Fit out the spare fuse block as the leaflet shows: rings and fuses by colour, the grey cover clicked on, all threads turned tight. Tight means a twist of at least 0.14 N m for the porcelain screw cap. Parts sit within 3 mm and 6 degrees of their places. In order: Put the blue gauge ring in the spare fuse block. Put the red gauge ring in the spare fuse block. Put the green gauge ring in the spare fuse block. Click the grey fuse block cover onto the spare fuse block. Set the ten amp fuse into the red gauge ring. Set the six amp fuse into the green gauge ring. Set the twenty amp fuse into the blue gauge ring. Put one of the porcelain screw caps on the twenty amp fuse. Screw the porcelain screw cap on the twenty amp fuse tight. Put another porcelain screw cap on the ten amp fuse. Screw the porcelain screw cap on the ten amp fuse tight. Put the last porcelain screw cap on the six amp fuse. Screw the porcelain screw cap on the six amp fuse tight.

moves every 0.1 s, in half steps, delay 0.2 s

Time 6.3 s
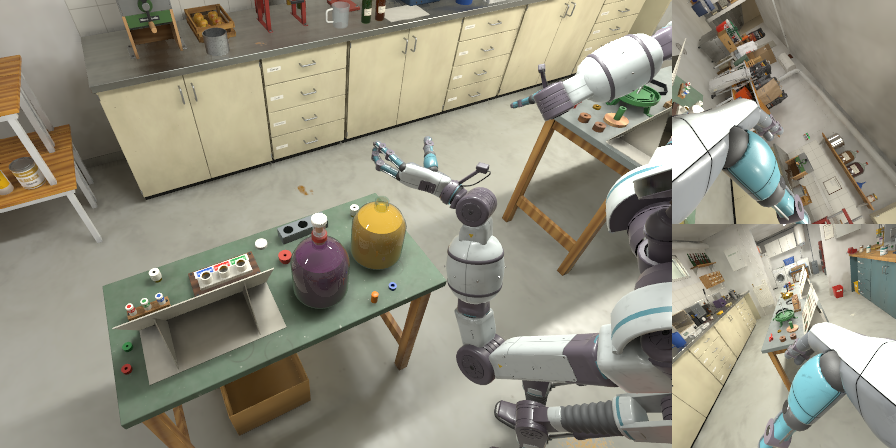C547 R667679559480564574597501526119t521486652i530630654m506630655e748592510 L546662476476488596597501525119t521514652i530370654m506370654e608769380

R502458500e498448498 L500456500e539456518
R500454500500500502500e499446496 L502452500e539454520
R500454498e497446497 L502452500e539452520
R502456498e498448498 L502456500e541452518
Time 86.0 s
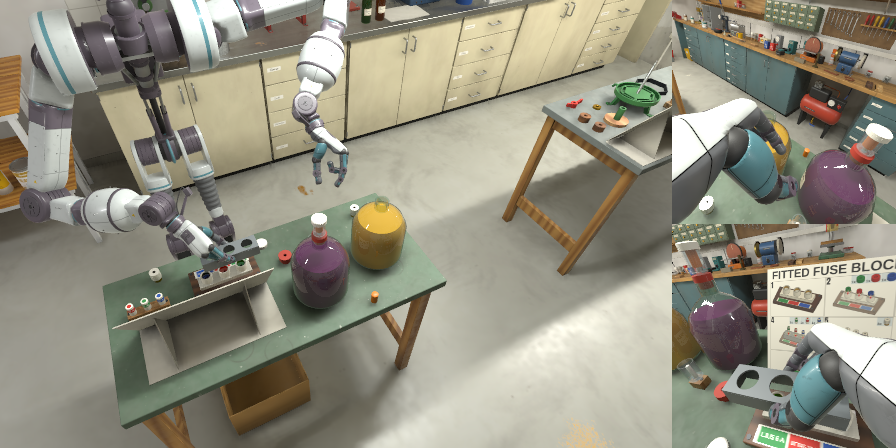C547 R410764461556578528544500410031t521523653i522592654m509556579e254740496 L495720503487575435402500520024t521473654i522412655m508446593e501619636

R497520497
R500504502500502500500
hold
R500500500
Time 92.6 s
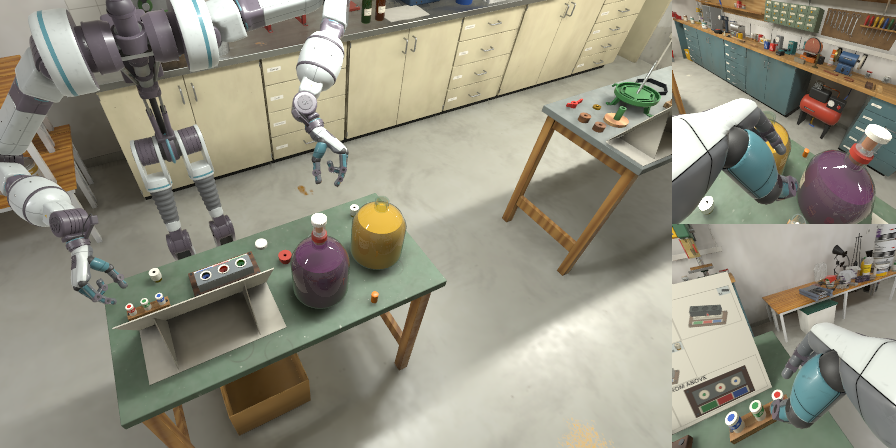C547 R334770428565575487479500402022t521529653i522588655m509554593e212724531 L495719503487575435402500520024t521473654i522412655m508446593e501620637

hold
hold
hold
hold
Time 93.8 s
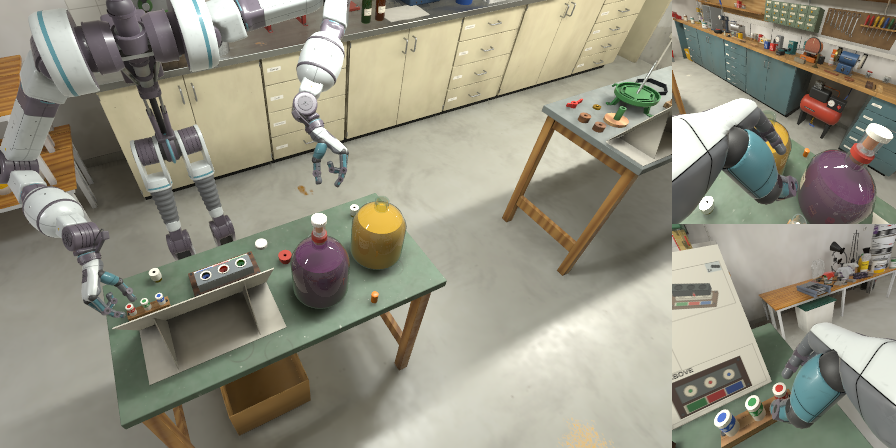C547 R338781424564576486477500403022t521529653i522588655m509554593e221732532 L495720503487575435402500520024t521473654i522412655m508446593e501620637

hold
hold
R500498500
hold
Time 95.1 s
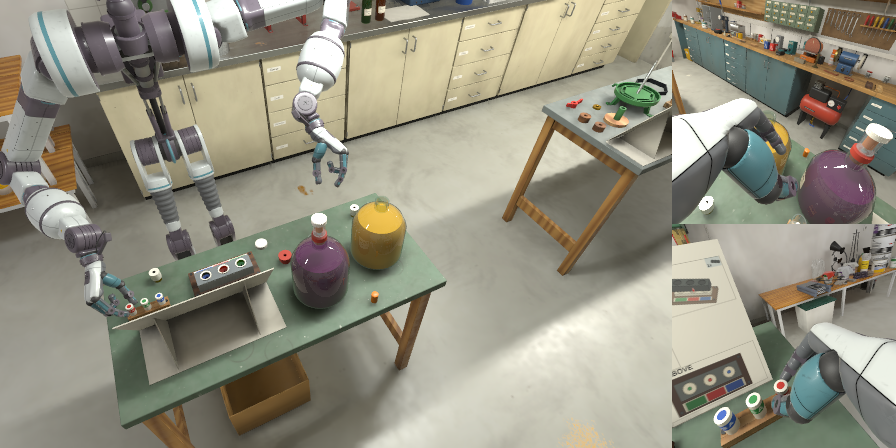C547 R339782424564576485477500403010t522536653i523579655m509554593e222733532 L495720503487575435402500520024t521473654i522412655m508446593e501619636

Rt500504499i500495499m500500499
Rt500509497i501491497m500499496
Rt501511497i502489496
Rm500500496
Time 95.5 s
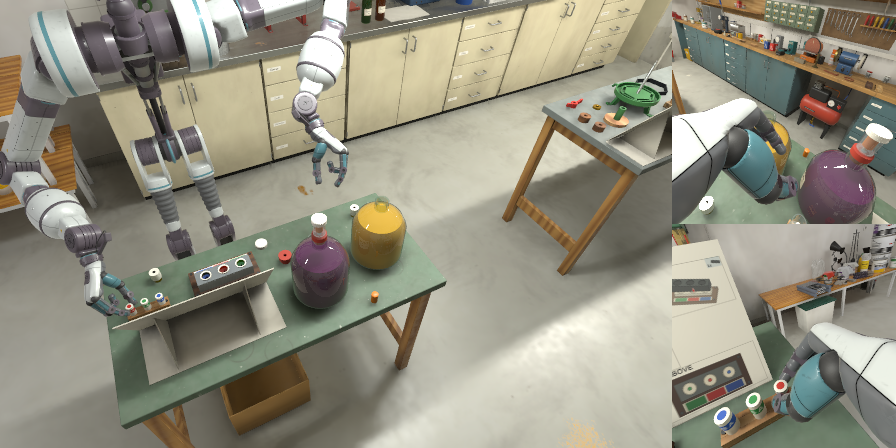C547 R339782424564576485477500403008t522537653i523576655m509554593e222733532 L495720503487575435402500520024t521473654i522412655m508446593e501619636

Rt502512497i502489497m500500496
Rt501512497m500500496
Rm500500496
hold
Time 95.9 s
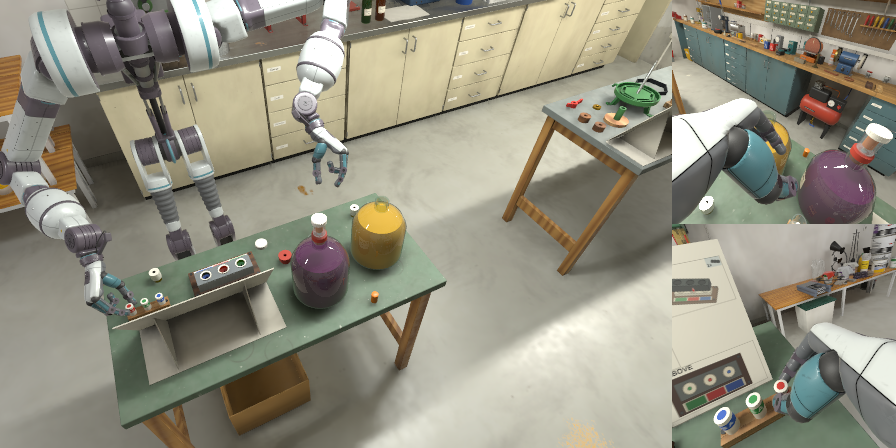C547 R339782424564576485477500403006t521538653i524575654m509554587e222733532 L495720503487575435402500520024t521473654i522412655m508446593e501619636

R500490500m500500496
R500472500
R500448500t502512497m500500497
R500430500m500501498e479478478
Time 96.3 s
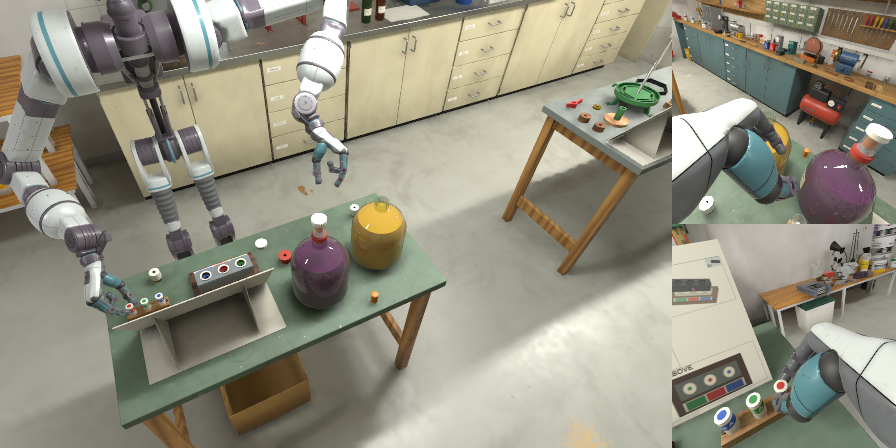C547 R339782424564576485477500403006t521539653i524575655m509554583e222733531 L495720503487575435402500520024t521473654i522412655m508446593e501619636

R507416505e479476472
R518408508m500502498e489484470
R541420520e513506477
R567446535e542532487
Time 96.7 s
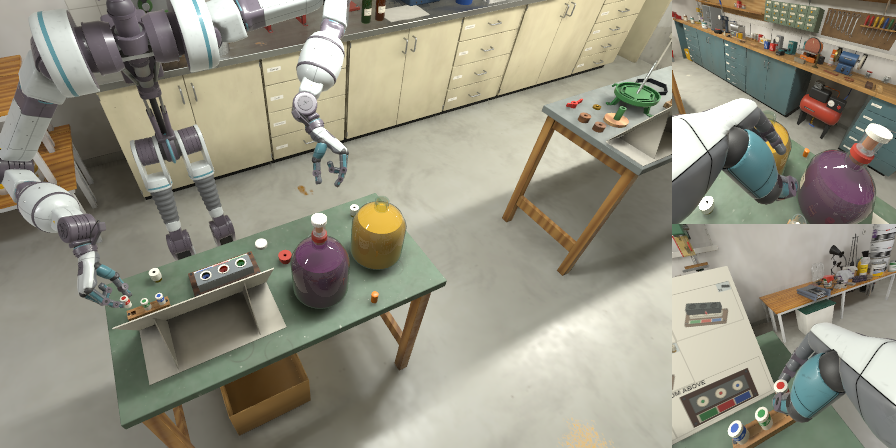C547 R339769424564576485477500403006t522539653i524575655m509555580e219730528 L495720503487575435402500520024t521473654i522412655m508446593e501619637

R588470546e567552498
R595480551e578558501
R595482549e584556502
R593482549e587552504
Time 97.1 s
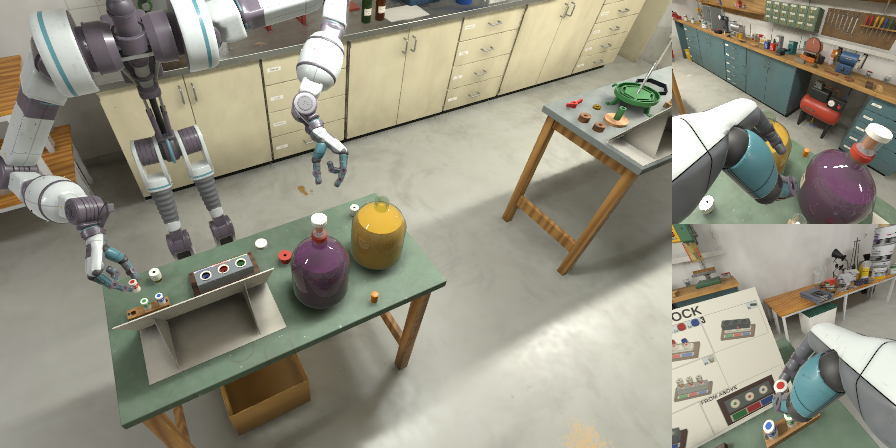C547 R351756430564576485477500403007t522539653i524575655m509556578e226735525 L495720503487575435402500520024t521473654i522412655m508446593e501620637

R595482549e591550505
R595484549e595546506
R595492549e595542512
R595502549e594536516
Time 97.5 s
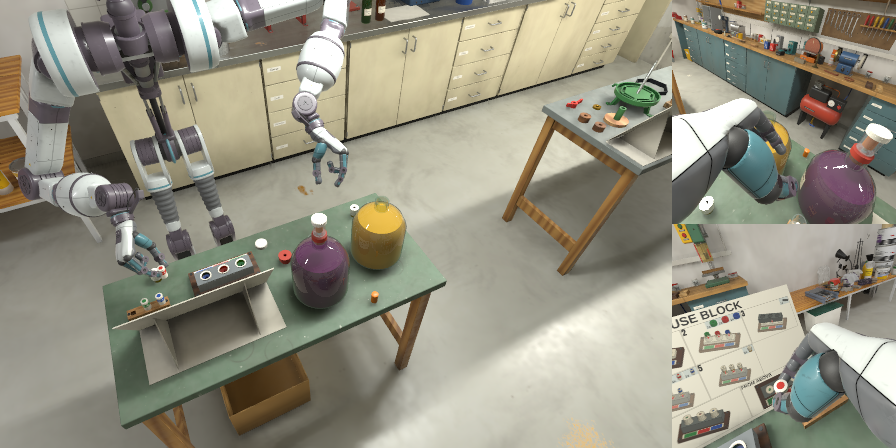C547 R370752440564576485477500403007t522539653i524575655m509556578e244746526 L495720503487575435402500520024t521473654i522412655m508446593e501619636

R593516549e589532522
R590530548e582528527
R584542545e572522531
R576546539500500500500e562516531
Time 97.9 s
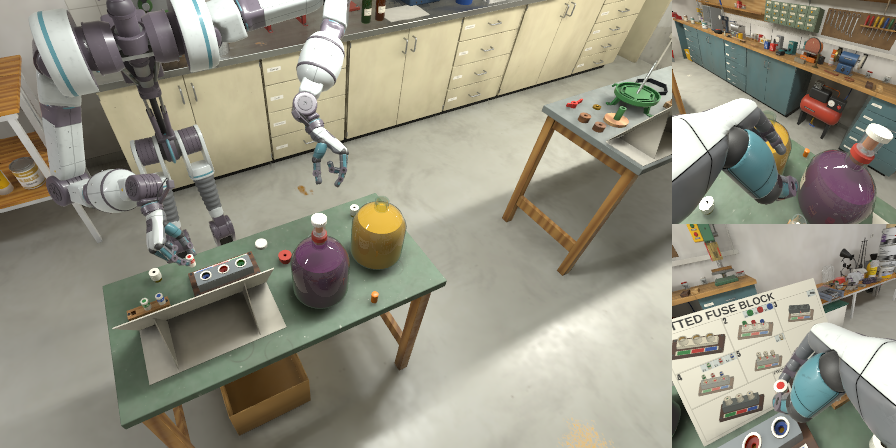C547 R390752450564576485477500403007t522539653i524575655m509556578e263754530 L495720503487575435402500520024t521473654i522412655m508446593e501619637

R556552531e541508528
R531550518e514504519
R510538506e498500511
R498520500e495500505
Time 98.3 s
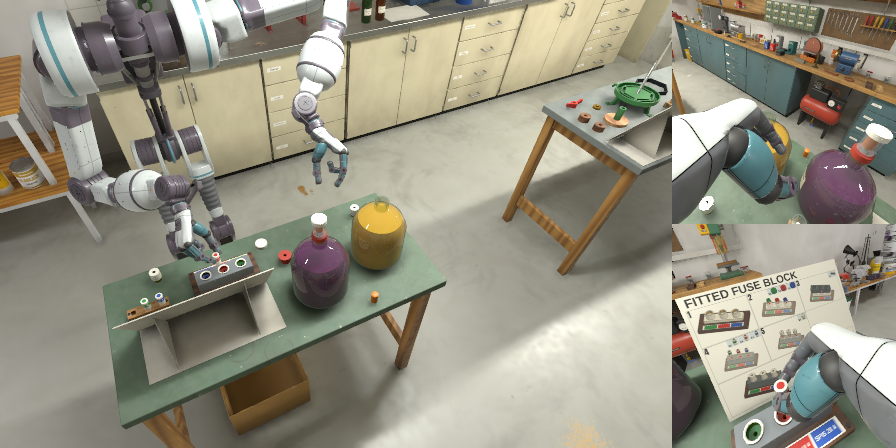C547 R405762459563576485477500403007t522539653i524575655m509556578e276758536 L495720503487575435402500520024t521473654i522412655m508446593e501619636

R498504498e498500500
hold
Rt503512497
R500506500
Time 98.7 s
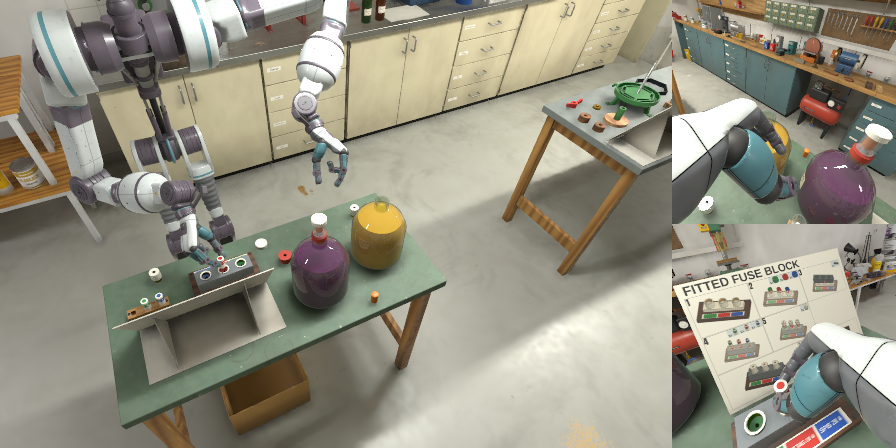C547 R406767460563576485477500403007t522539653i524575655m509556578e275758537 L495720503487575435402500520024t521473654i522412655m508446593e501619636

R500520500502500500500
R498530498504500499500
R498528498
R498526500
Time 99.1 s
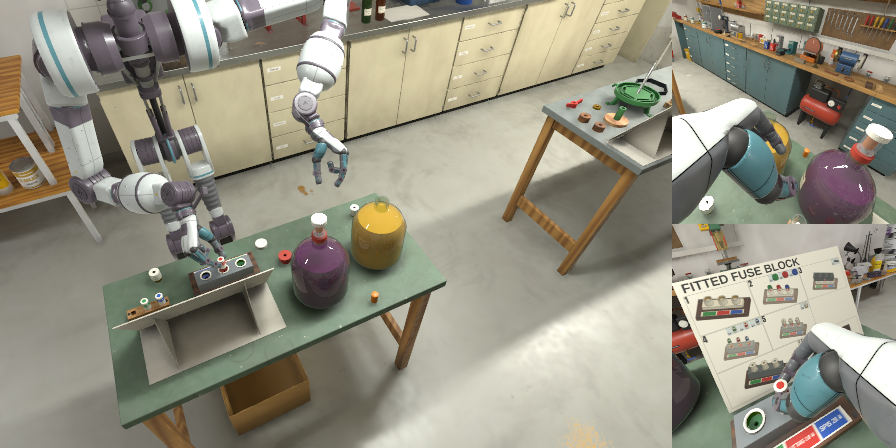C547 R406768460563576486477500403007t523539653i524575655m509556578e275758538 L495720503487575435402500520024t521473654i522412655m508446593e501619636

R500522502e496498501
R500514500e498498498
R500506500e500498498
Re500500502
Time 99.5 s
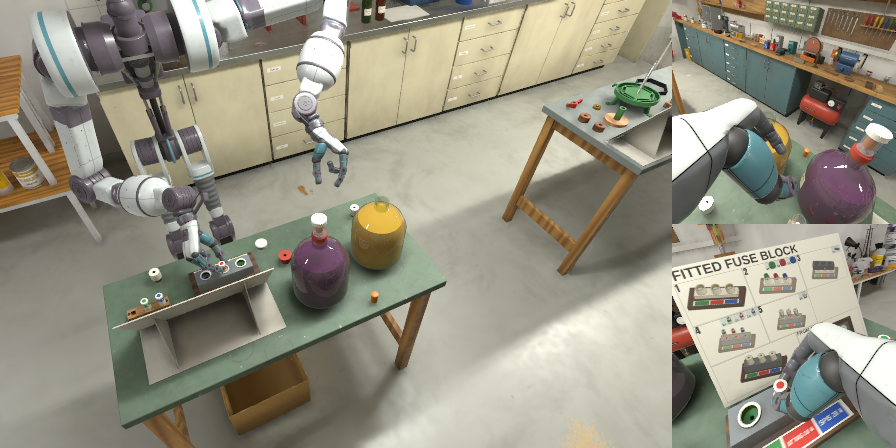C547 R406774460564576487477502403007t523539653i524575655m509556578e274758539 L495720503487575435402500520024t521473654i522412655m508446593e501619636

hold
R500502500
hold
Rt501506499i501494499
Rt499500500i500499500
Rt500499500i500501500
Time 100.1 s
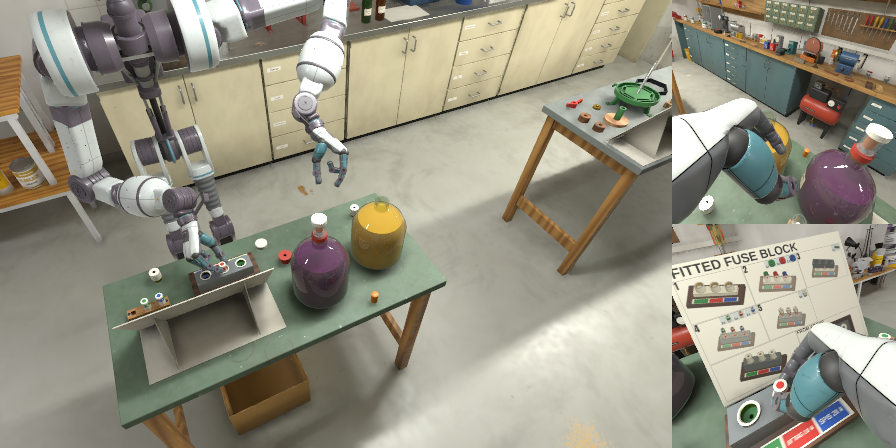C547 R406775460564576486477502403007t523539653i524575655m509556578e274758539 L495720503487575435402500520024t521473654i522412655m508446593e501619637

hold
Rt500499500i500501500
Ri500501500
Rt500495500i499505500m500500501
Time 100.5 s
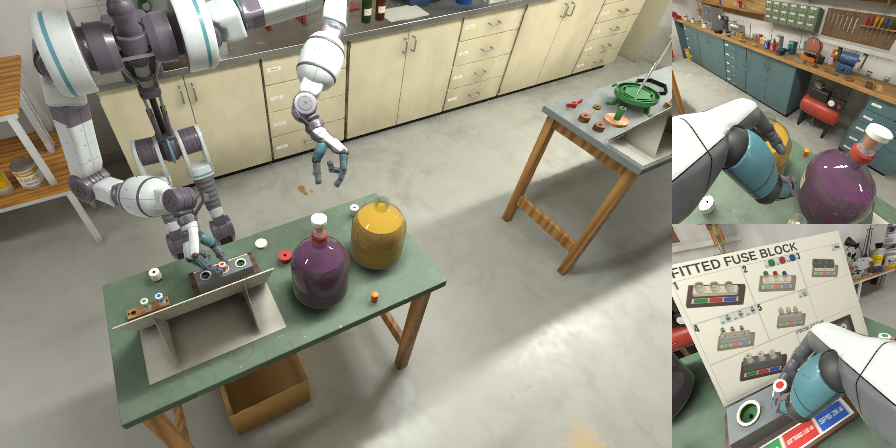C547 R406775460564576486477502403010t523537653i524577655m509556578e274758539 L495720503487575435402500520024t521473654i522412655m508446593e501619637

Rt499492500i498509500m500499506
Rt499494500m500499507
Rt499498500m500500507
Rm500501505
Rm500500503
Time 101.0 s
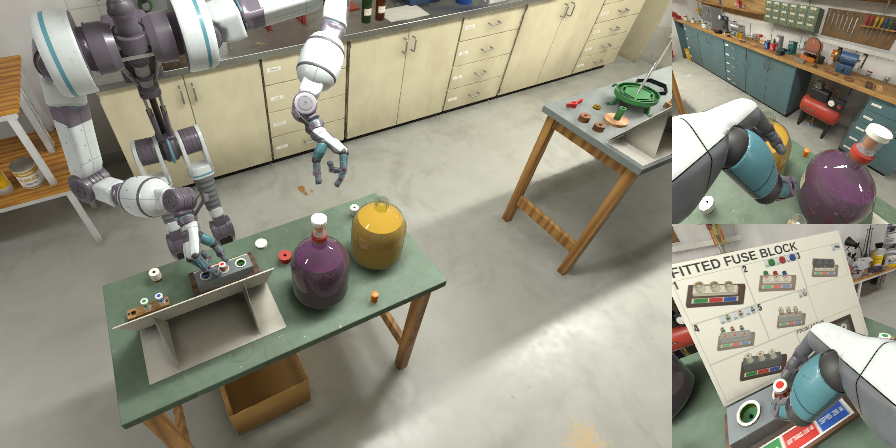C547 R406775460564576486477502403020t522530653i523585655m509555583e274758539 L495720503487575435402500520024t521473654i522412655m508446593e501619637

Rm500500503
Rm500500503
hold
Rm500500502
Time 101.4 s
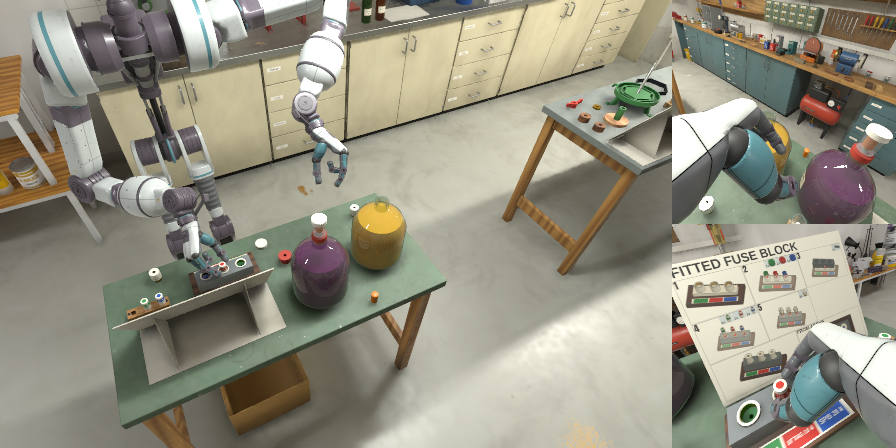C547 R406775460564576486477502403021t522530653i522587655m509555590e274758539 L495720503487575435402500520024t521473654i522412655m508446593e501619637

hold
Rm500499502
hold
R500488500t500499500i500501500
R498466498
R479454490500502500500e491496486
R448458479t500499500e459490480
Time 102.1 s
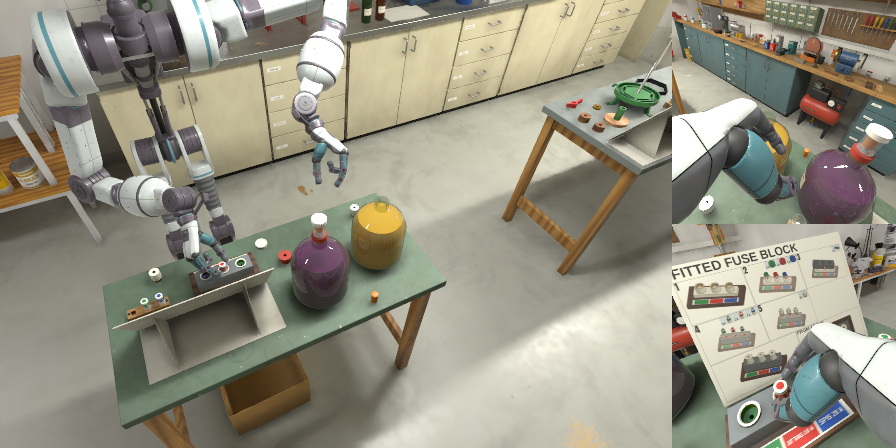C547 R406773460564576486477502403021t522530653i522587655m509554593e274758539 L495720503487575435402500520024t521473654i522412655m508446593e501619636

R417476467e428482481
R399490461498502500500e409474485
R395496458e401468487
R395498458e399462487
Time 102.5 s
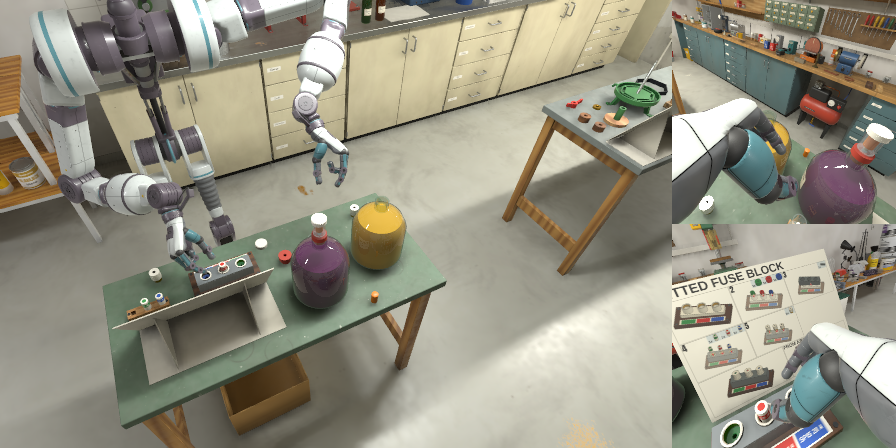C547 R394766455563576486476502403022t521529653i522587655m509554593e267756536 L495720503487575435402500520024t521473654i522412655m508446593e501619637

R395500458500502500500e401458489
R395498458e402452491
R395500458498502500500e404448490
R395498458e404444492
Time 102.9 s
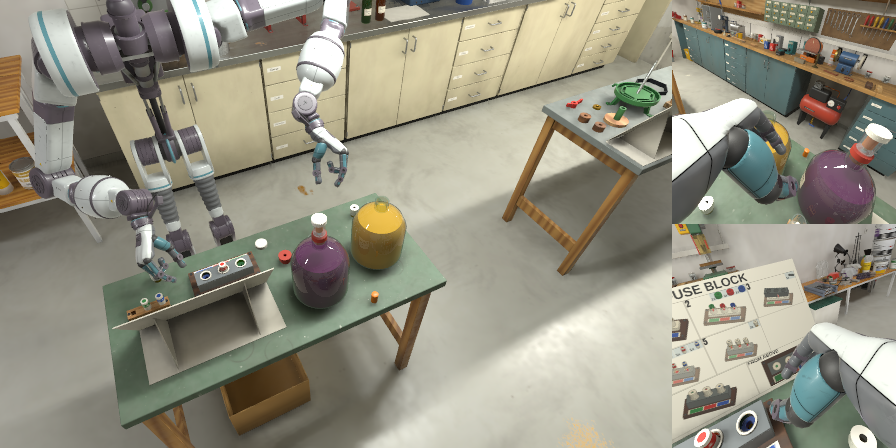C547 R372766446563576484475501403022t521529653i522588655m509554593e246748533 L495720503487575435402500520024t521473654i522412655m508446593e501619637

R397502459498502500500e411442495
R400506456e419440495
R426520463500502500500e447458499
R468536474500502500500e486490503
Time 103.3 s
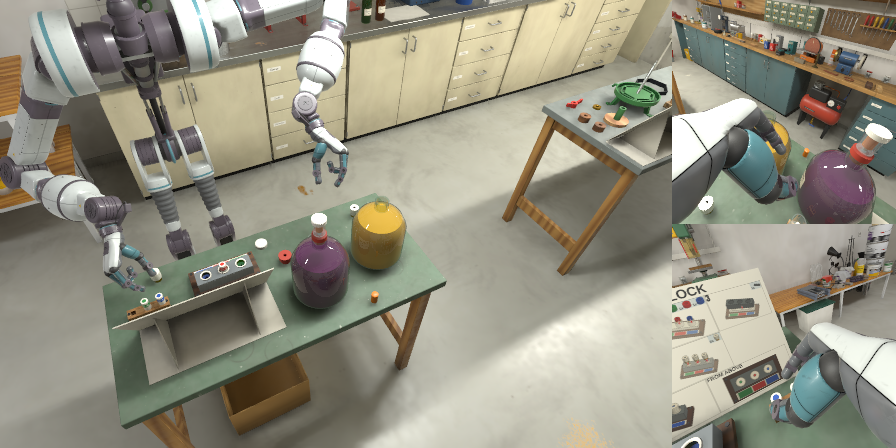C547 R349766436563576483474500403022t521529653i522588655m509554593e223734531 L495720503487575435402500520024t521473654i522412655m508446593e501619637

R499536488e511510506
R507522496e513510503
hold
hold
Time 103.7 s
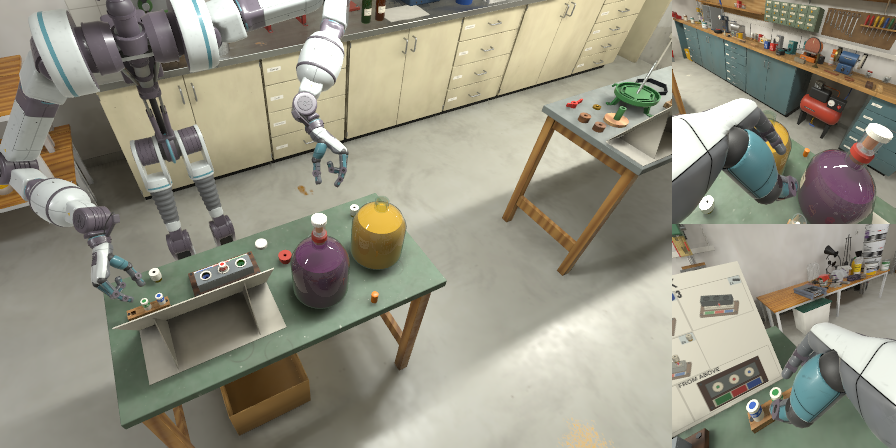C547 R345772432563575483473500404022t521529653i522588655m509554593e221732531 L495720503487575435402500520024t521473654i522412655m508446593e501619636

R500500500
R503506495
R506518489
R509528484
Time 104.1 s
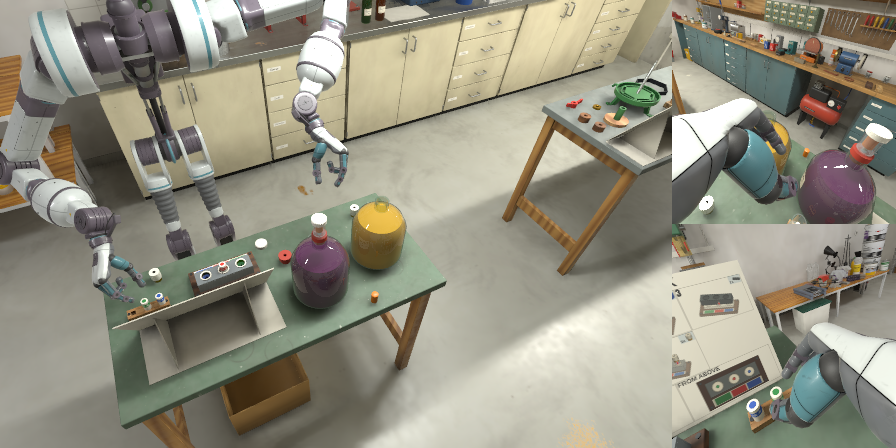C547 R345773432563576482473500404022t521529653i522588655m509554593e221733531 L495720503487575435402500520024t521473654i522412655m508446593e501619637

R513534483
R514532489
R515530495
R512522497
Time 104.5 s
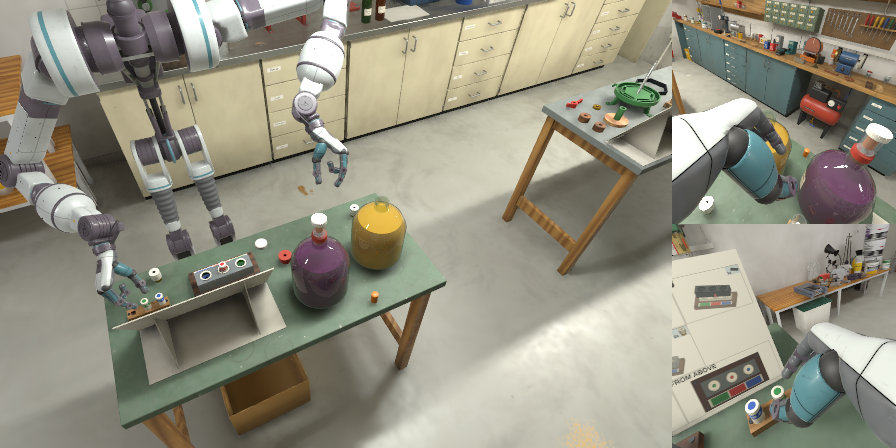C547 R347779429563576482473500404022t521529653i522588655m509554593e226736531 L495720503487575435402500520024t521473654i522412655m508446593e501619637

hold
hold
hold
hold
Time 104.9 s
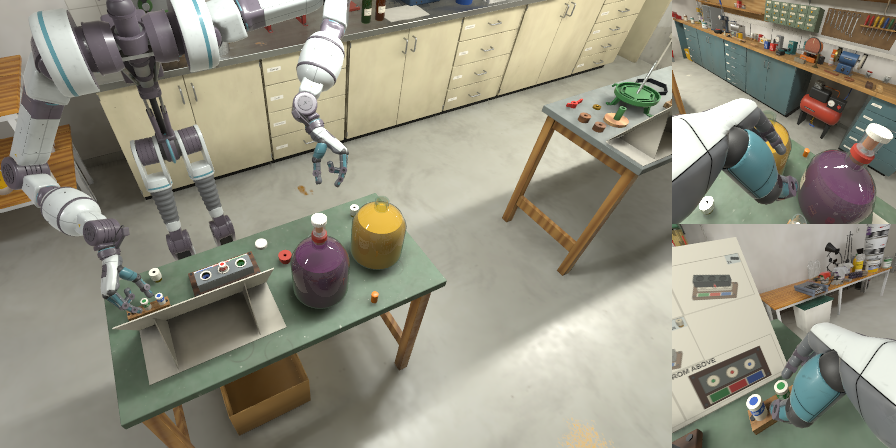C547 R349782429563576482473500404022t521529653i522588655m509554593e228738531 L495720503487575435402500520024t521473654i522412655m508446593e501619637

Rt500502500i500496500
Rt500506500i501493500
Ri501493500
Rt500505500i501493500
Rt500504500i501493500
Rt500504500i501493500
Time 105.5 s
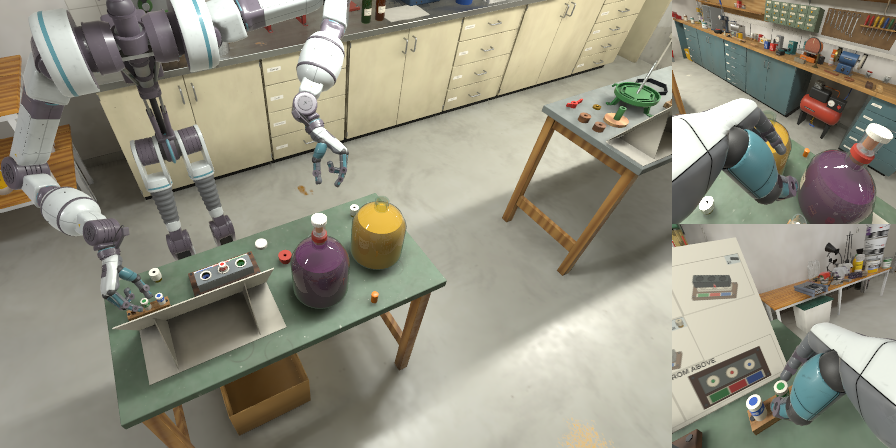C547 R349782429563576482473500404014t522533653i523581655m509554593e228738531 L495720503487575435402500520024t521473654i522412655m508446593e501619637

Rt500505500i501493500
Rt500503499i500496499
Rt500507498i501492497m500500498
Rt501512496i502488495m500499496
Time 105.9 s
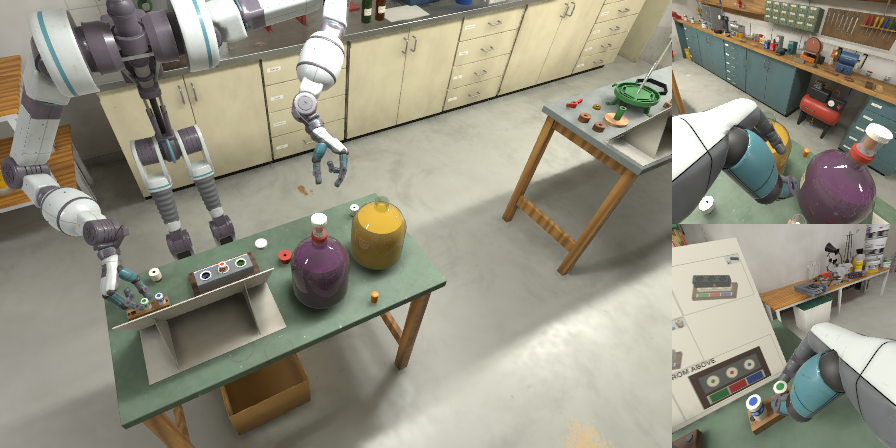C547 R349782429563576482473500404008t522536654i524575656m509554593e228738531 L495720503487575435402500520024t521473654i522412655m508446593e501619637

Ri502488496
Rt501513496i502488496m500500496
Rt501513497m500500496
Rm500500496
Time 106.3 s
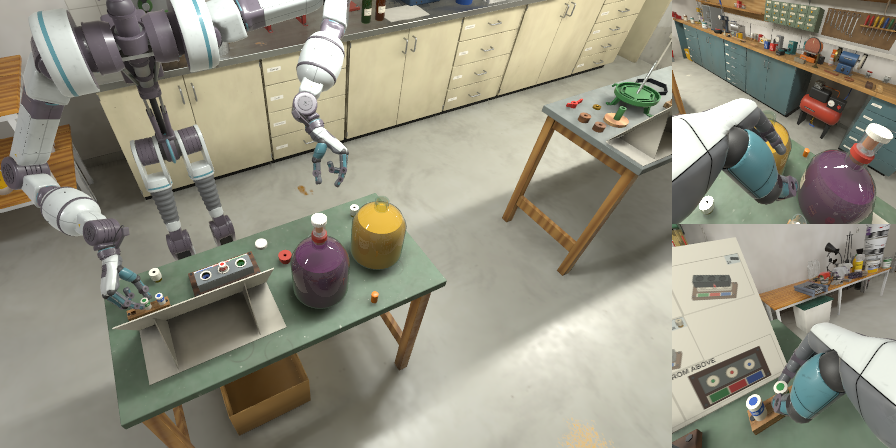C547 R349782429563576482473500404006t522537653i524574655m509554589e228738531 L495720503487575435402500520024t521473654i522412655m508446593e501619637

Rm500500496
R500496500
R500480500m500500496e490492490
R500460500e484486483
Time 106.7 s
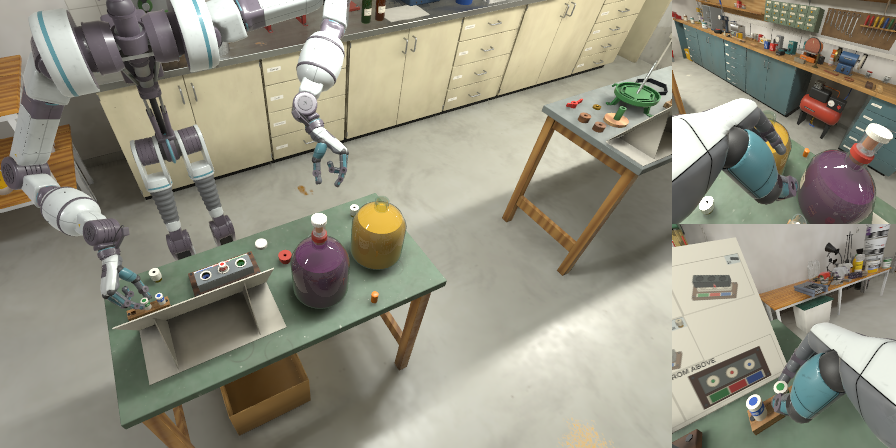C547 R349782429563576482473500404006t522537653i524574655m509554584e228738531 L495720503487575435402500520024t521473654i522412655m508446593e501619637

R500436500m500501497e481482478
R502420502500498500500e482482473
R514408507500496500500e486482464
R532412516500492500500e495488458
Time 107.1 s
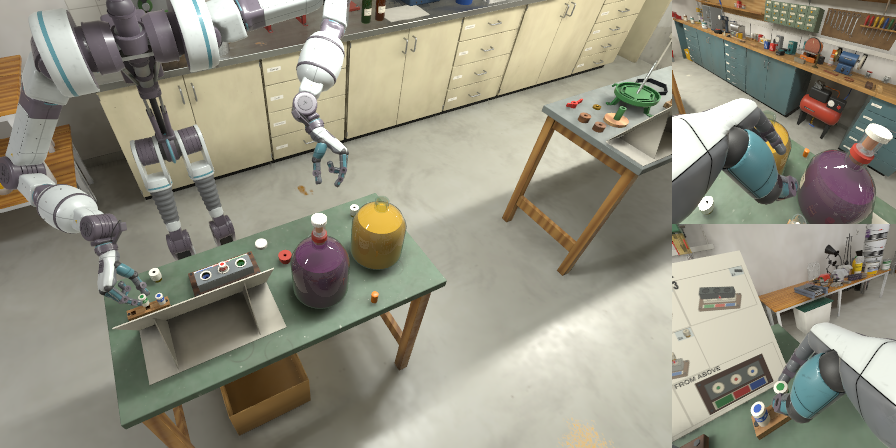C547 R349775429563575482473500404007t522537653i524574655m509554580e226735529 L495720503487575435402500520024t521473654i522412655m508446593e501620637

R559434528500484500500
R582462539502478500500
R596476545502474500500e540516457
R598480544500474500500e544516456
